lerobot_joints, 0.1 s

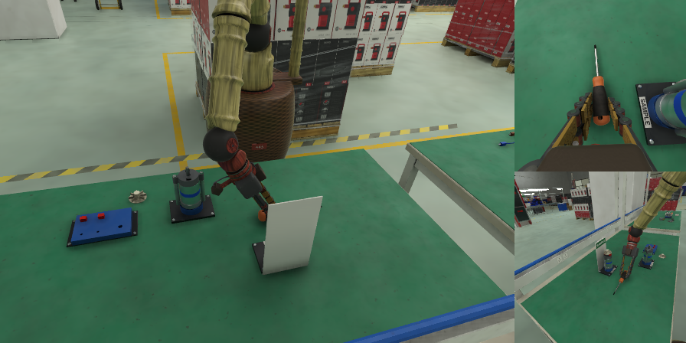R joints 19 28 45 74 37 50 -140, 587 -56 30, -1 50 -87, 100 3 0, 33. Torso joints 245. Base. Camera 1233 -266 677, -77 20 -60, 22 98 4
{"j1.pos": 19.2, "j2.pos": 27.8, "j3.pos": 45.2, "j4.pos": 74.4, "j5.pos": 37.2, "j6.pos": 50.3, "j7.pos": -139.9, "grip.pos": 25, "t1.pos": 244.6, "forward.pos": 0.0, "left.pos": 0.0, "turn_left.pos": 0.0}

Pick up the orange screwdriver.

{"j1.pos": 19.1, "j2.pos": 25.4, "j3.pos": 44.5, "j4.pos": 75.7, "j5.pos": 36.4, "j6.pos": 51.7, "j7.pos": -138.5, "grip.pos": 16, "t1.pos": 244.6, "forward.pos": 0.0, "left.pos": 0.0, "turn_left.pos": 0.0}
